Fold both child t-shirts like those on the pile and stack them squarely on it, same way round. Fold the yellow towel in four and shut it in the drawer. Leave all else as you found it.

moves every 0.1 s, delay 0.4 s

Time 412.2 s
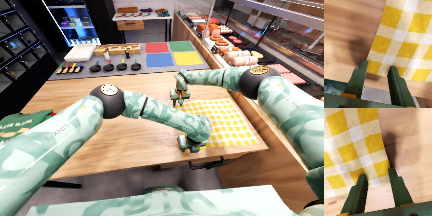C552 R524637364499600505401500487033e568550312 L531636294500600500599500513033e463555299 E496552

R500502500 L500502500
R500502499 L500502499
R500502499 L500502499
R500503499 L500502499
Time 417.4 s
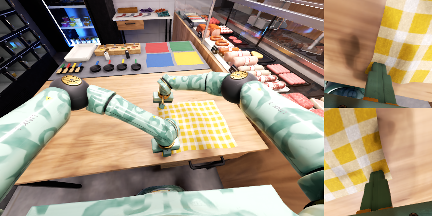C552 R496638361485598514402487488000e556553312 L503637291500600500599500514000e439551303 E496552

R485500498501500502500 L484502498
R484500498501500502500 L483502498
R484500497501500502500 L483502497
R485500497501500502500 L484502497
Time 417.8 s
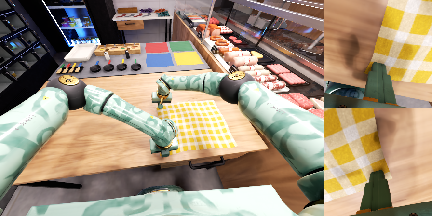C552 R494638361485598514402486487000e554554312 L501637291500600500599500514000e436551304 E496552

R485499498501500502500 L484502498
R485499498 L484502497
R484499498501500501500 L483502497
R485499498502500502500 L483501498
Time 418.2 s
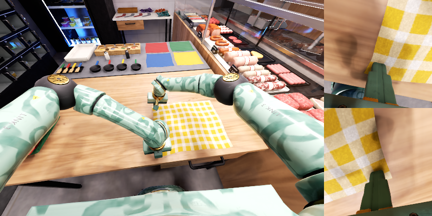C552 R487638360482597516402484487000e550555311 L494637290501600500599499513000e430550303 E496552

R487500498 L486502498
R491501499 L491502498
R495501499500500501500 L494501498
hold
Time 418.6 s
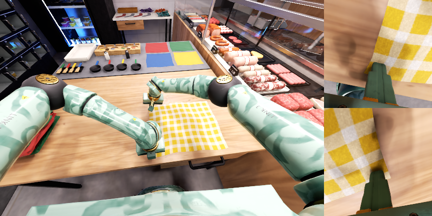C552 R480637359480597517402482487000e545556310 L487637289501600500599499513000e424550302 E496552

L499502500
hold
R500500500 L499501500
R501495500500500499500 L500496500
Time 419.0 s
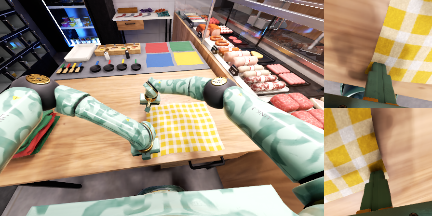C552 R476637358478596518403480487000e542556309 L483637289501600500599499513000e420549301 E496552

R503488499500500498510 L502490501500500501510
R510481500499500497508 L509483502500501501508
R518478501498500496518 L518478503500501500520
R525482502497500495500 L525482504
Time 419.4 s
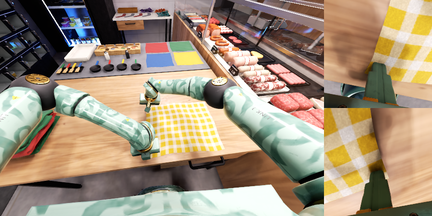C552 R476637358478596518403480487000e542556309 L483637289500600500599500514000e420549301 E496552

R530489503497500495524 L530489505500500500521
R532494503498500496500 L532494506
R533496503498500496512 L533495506500500500512
R533497504497500496500 L533496505
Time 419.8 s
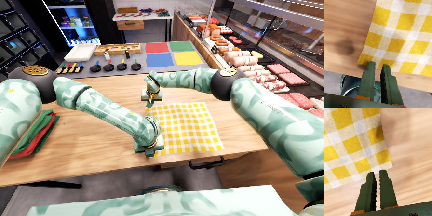C552 R482629359483597516402485487020e546550311 L489629290500600500599500513020e423544303 E496552

R533499503497499496509 L533498505500500500509
R534500503497499496500 L532501506
R533502503497500496509 L532502506501500499509
R533505503497500496500 L533504505
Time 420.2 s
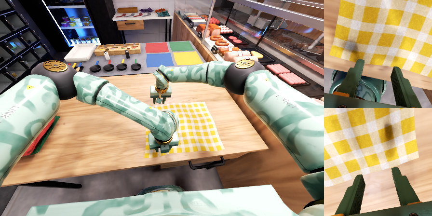C552 R496626360489599513401491488043e555545313 L503626292499600500599501513044e436542304 E496552

R532507503498500496505 L532506505500500499504
R527507502498500497500 L526506504
R520506501498500498500 L519505502
R511503501 L510503501501500500500
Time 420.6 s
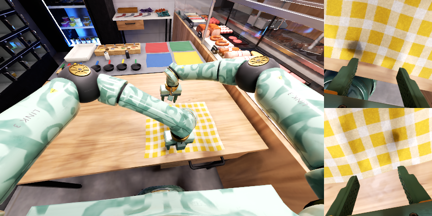C552 R511627362495600508401496487061e563544313 L517627295499600500599501513062e450544304 E496552

L503501500
hold
hold
R500506499 L500506500
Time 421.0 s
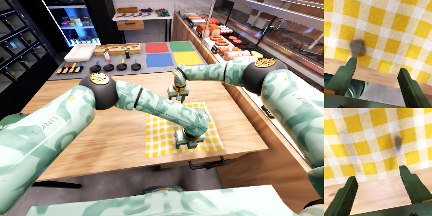C552 R522630363499600505401499487066e568545313 L528629296499600499599501513066e460548301 E496552

R500513500499500499500 L500513501
R500516500 L501515501500500499500
R500515499 L501513500
R500509499 L500507500
